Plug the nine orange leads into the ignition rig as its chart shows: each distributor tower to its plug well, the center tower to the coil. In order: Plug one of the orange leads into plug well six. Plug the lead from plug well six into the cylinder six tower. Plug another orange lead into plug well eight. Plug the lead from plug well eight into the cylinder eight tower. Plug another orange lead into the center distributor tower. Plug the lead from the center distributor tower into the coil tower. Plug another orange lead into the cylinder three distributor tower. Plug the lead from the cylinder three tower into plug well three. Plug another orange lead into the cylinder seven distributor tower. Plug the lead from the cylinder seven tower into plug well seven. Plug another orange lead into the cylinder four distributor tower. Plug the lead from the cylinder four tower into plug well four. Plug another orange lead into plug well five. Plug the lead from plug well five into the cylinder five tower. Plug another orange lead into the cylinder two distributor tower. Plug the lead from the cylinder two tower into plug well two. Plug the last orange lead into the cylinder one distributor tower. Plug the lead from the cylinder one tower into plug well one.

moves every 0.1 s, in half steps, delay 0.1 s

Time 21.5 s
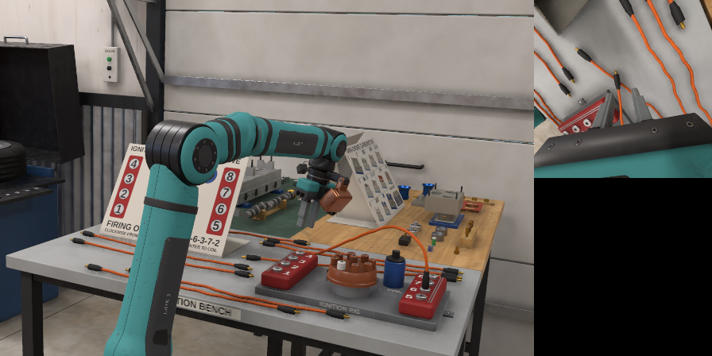C511 R529612661479598498571516569030

R494510497497504503494
R489524494494508506500
R480548489489514511500
R470568485485518516500
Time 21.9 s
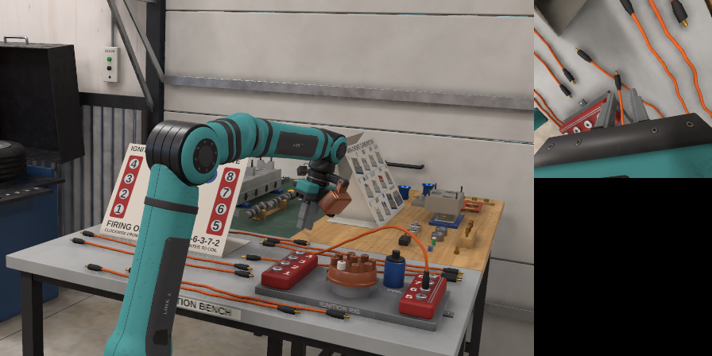C511 R528615661477597497572519566024

R467580483484518518500
R466584484487514515500
R469576487491510511500
R473564489
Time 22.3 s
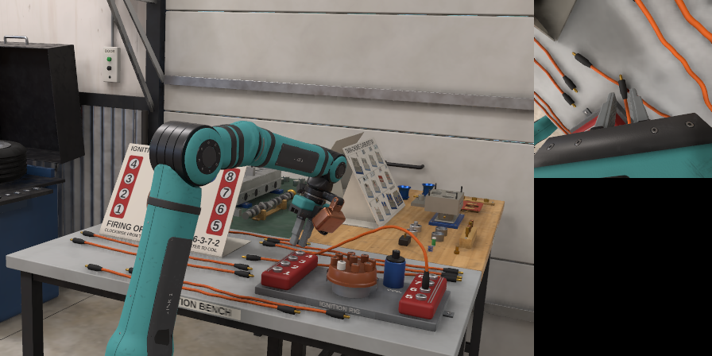C511 R523627659468595492576530558024

R480546493
R486528495
R492514497
R496506499
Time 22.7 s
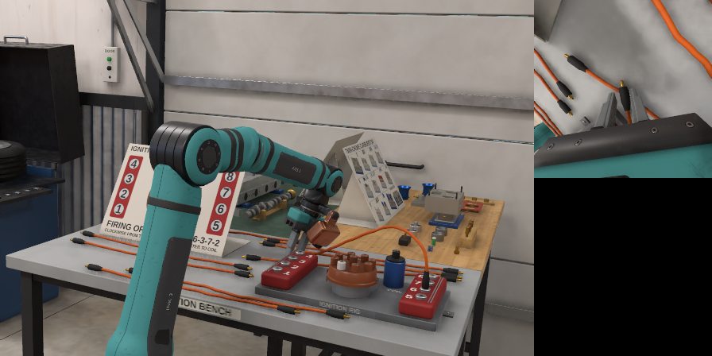C511 R521634658467594491576532557024

hold
hold
R498498499500500500476
hold
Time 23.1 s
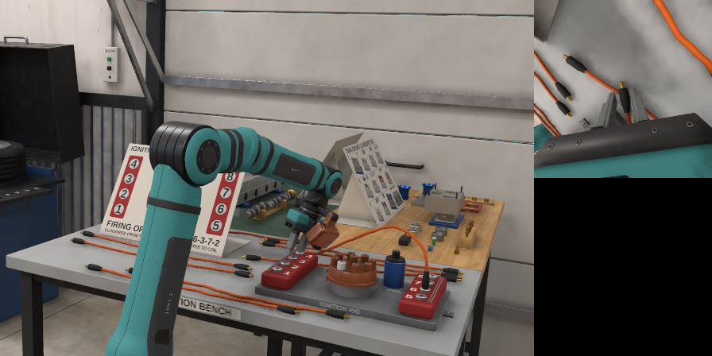C511 R521634658467594491576532557014

hold
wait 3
R501484496500496497500
R504468491496490495500
R514438478492478487500
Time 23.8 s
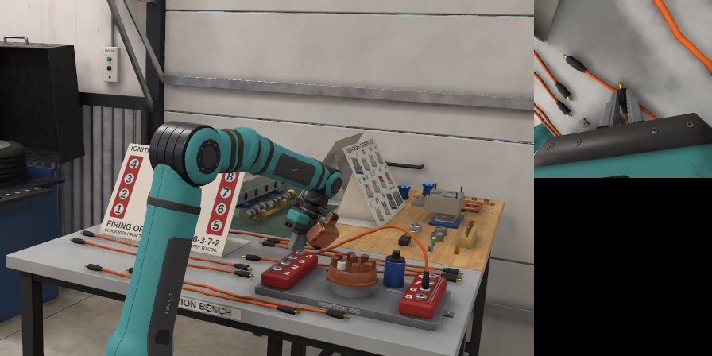C511 R521633658468594491576531557013

R524416466489466479500
R538396446484450469500
R548388430480436459500
R556392413481426451500
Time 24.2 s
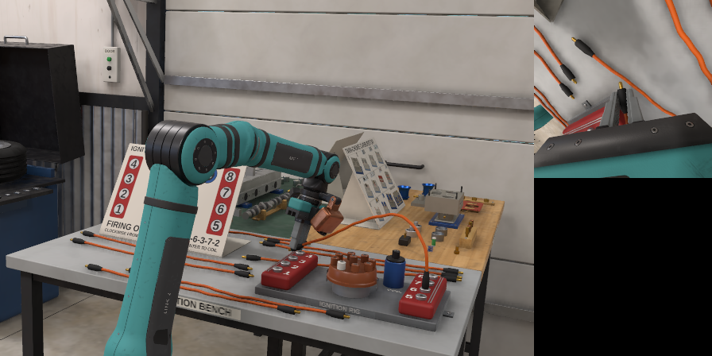C511 R525621652481596481567527569013

R562400401482420444500
R566414392485418441500
R568424386489418438500
R569436384494420436500
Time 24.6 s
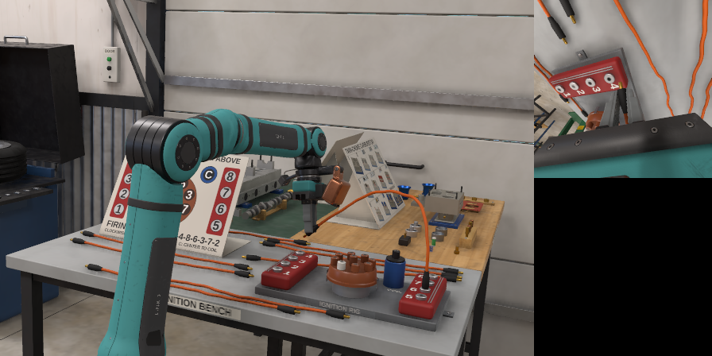C511 R534607638518594472541519589013

R567442383500420435500
R566452386506422436500
R566460391512426436500
R568476398518430440500
